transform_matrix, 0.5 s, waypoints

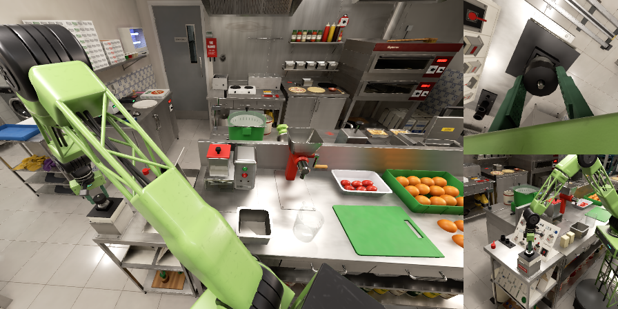R 816 171 209, 0 0 -100, 9 100 0, 47. Camera 0 131 871, 55 -58 -60, -73 -69 0
matrix: -0.996 0.086 0.001 0.816 0.086 0.996 0.000 0.171 -0.001 0.000 -1.000 0.209; gripper: 0.047

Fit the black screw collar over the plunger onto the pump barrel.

matrix: -0.928 0.373 -0.001 0.817 0.373 0.928 0.000 0.171 0.001 0.000 -1.000 0.194; gripper: 0.039
